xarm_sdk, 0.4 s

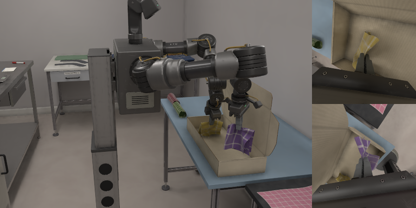R 465 -237 227, 11 10 -99, -69 -70 -15, 3. L 469 116 98, 6 39 -92, 3 -92 -39, 3. Base. Camera -90 -1396 776, 15 93 -34, 99 -16 -1
right.set_servo_cartesian([465.2, -236.6, 226.5, -171.5, -0.2, -44.7])
right.set_gripper_position(20)
left.set_servo_cartesian([468.9, 115.9, 97.6, -157.1, -3.9, 0.1])
left.set_gripper_position(23)
base.move(0.0, 0.0, 0.0)

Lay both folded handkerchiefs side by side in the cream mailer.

right.set_servo_cartesian([465.2, -236.5, 226.5, -171.5, -0.2, -44.6])
right.set_gripper_position(31)
left.set_servo_cartesian([468.7, 85.6, 80.8, -157.7, -4.1, 0.2])
left.set_gripper_position(34)
